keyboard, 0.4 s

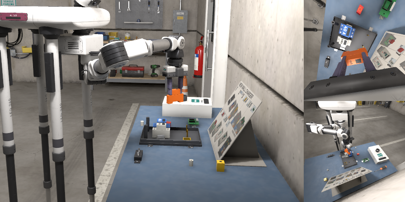R 111 352 1589, 2 100 0, 87 -1 50, 44. Base. Camera 584, 0 24 97, 100 -1 0

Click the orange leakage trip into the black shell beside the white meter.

> a48 f28 s35 e26 x12
